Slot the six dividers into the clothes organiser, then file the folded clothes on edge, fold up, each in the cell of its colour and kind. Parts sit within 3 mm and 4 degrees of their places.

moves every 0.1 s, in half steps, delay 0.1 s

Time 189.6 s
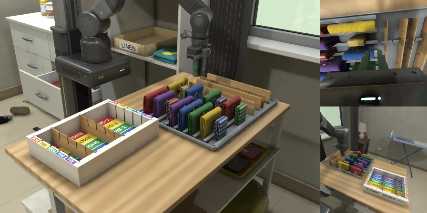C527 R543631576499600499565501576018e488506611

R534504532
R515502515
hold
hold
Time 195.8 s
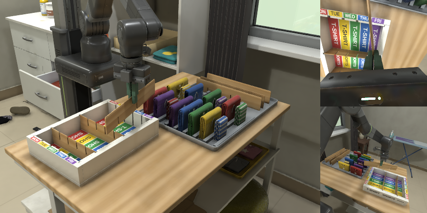C527 R477624491500600501590500456003e459513567

R424522439497526501500
R431532447499522502500
R457536464500514500500
R479532482498508499500
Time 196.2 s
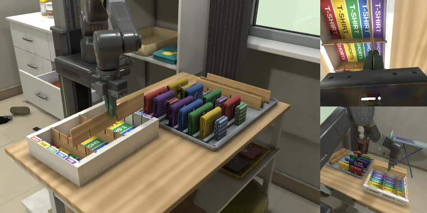C527 R462630478500600501580500440003e452520557

R493518497
hold
hold
hold
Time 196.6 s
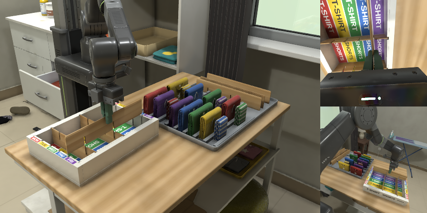C527 R460633476500600500579500438003e451523554

hold
hold
R501498503
R503498503
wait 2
R500496504
hold
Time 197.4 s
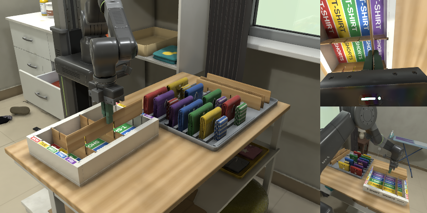C527 R461633476500600500579500438003e451523554

R501500503
R501508503
R500514504
R498514504
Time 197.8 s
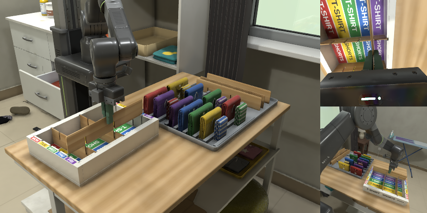C527 R461634477500600500579500438003e452524553

R498510504
hold
hold
hold
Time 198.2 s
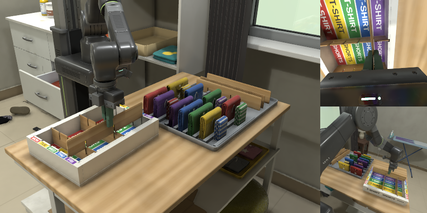C527 R461637477500600500579500438003e452525553

R501514503
R502534501
R500548500
R499550502
R498542504
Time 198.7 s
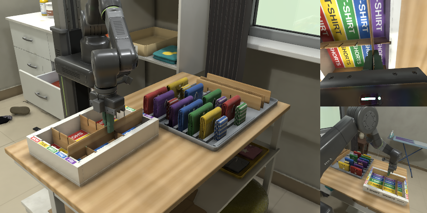C527 R461642477500600500579500438003e453528550

R500528504500500500515
R501514503
hold
R499500502
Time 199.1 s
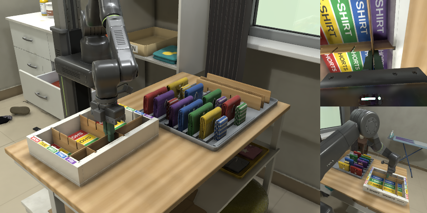C527 R461650477500600500579500438003e453532548

hold
hold
hold
hold
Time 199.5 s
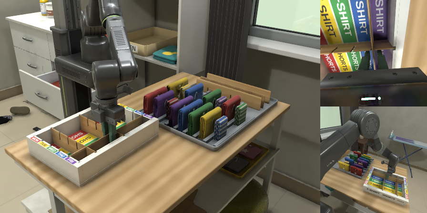C527 R461651477500600500579500438018e453532548

R499478502
R502456505
R512432518500494500500
R527422533500486500500
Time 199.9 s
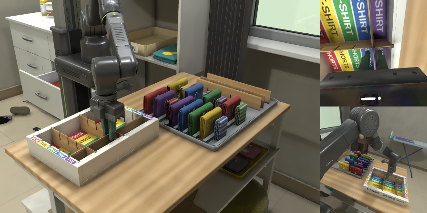C527 R461646477500600500579500438018e453530549

R546432555500480500500
R561454572500478500500
R570474580500476500500
R571484583500472500500
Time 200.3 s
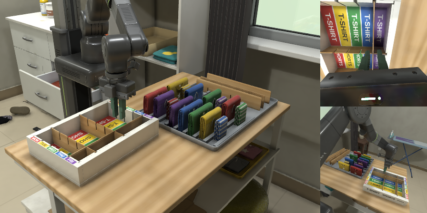C527 R470633488500600500586500449018e456518560

R570492585500470500500
R569496584500468500500
R569498584500466500500
R570498585502466501500
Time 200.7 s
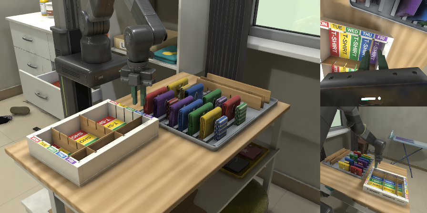C527 R485631506500600499595500470018e463511572

R570498585502464501500
R570498585501464498500
R569498584501464498500
R569498582500464500500
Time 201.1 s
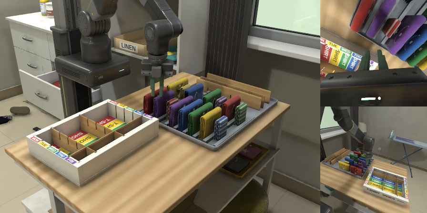C527 R501631524500600500600500497018e470507583

R569500582500464500500
R571500583501462498500
R569498582501462498500
R569498582500464500500
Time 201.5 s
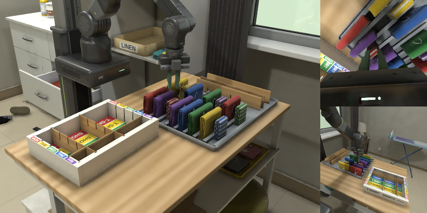C527 R516631542500600500597500525018e477505593

R569498584500466500500
R569498584500468500500
R569498582503468499500
R569500582503470499500
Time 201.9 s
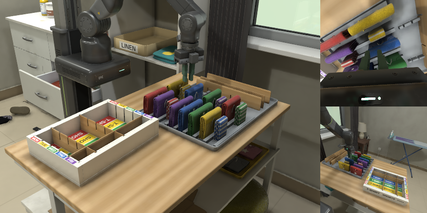C527 R532631560500600499587501549018e484505604

R569500582500472500500
R569500582500474500500
R567500581501476498500
R563502577501480498500
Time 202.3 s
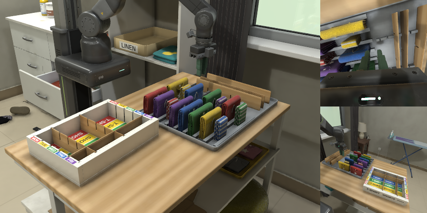C527 R547631579499600500574501567018e491508614

R548504560501486498500
R533504540501492498500
R514502519500496500500
R502500505
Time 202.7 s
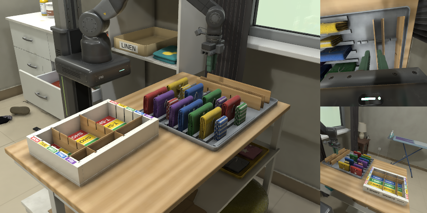C527 R558632592500600500566500575018e496511621

hold
hold
hold
hold
R496498498
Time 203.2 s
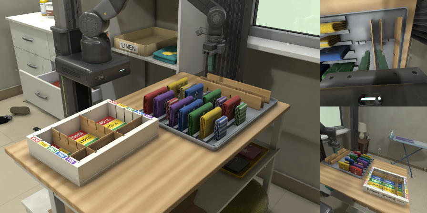C527 R559632593500600499566501575018e497511621

R494498498
R494498498
R496498498
hold
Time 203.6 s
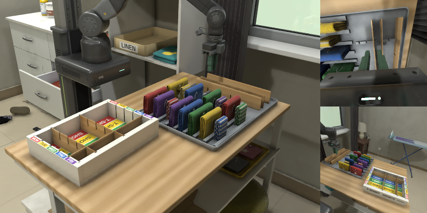C527 R559632592500600499566501575018e496511621

hold
R509502489
R524506475
R541514461
R551522452
R554534451
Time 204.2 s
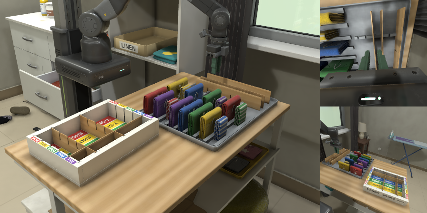C527 R564634587500600500566501575018e500515618

R547546457501500498500
R529556473
R512562488
R502548496
